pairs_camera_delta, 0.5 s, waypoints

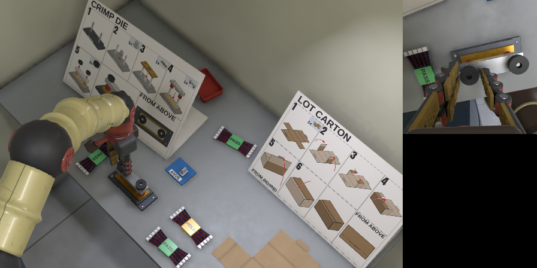R -215 82 1823, -6 51 86, 56 73 -40, 35. Base. Camera 2489, 6 -51 -86

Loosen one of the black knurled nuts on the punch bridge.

position x=+0 y=+0 z=+0 rotation rx=-4.0 ry=+33.3 rz=+55.6
